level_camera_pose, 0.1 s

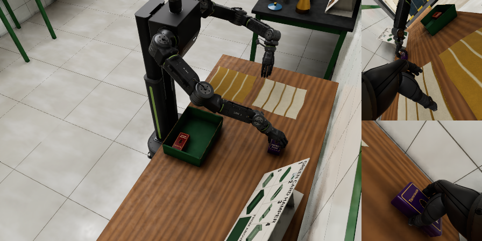R 410 1248 913, 14 99 -6, 92 -16 -36, 54, tips 14 3 105, 17 70 105, 3 70 105, -11 70 102, -24 71 92. L 411 1147 1361, 0 100 0, 29 0 96, 77, tips 13 6 105, 18 -84 106, 4 -84 106, -11 -85 102, -23 -84 88. Base. Camera 2075, -5 75 66, 100 7 0
R602812478514599494592484464054t500500500i500500500m500500500r500500500l500500500 L603787590500600500529500596077t500500500i500500500m500500500r500500500l500500500 B500500500

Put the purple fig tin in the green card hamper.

R600806479515599494592484464040t500540492i500478496m501489498r501496499l501497500 L603787590500600500529500596078
